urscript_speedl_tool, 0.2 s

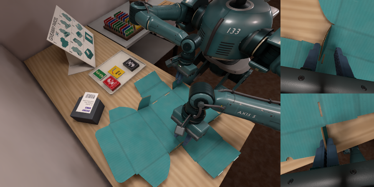R 133 555 434, -14 99 -9, -56 0 83, 2. L 94 520 132, -17 94 -30, -61 14 78, 31. Base. Camera 617, -10 83 55, 99 12 0

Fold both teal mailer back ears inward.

speedl(in_tool([0.055, 0.000, -0.017, -0.01, -0.83, -0.01]), a=5) # right
rq_move(255) # right
speedl(in_tool([-0.129, -0.037, -0.155, -0.13, 0.02, 0.00]), a=5) # left
rq_move(177) # left
set_base([0.000, 0.000, 0.00])
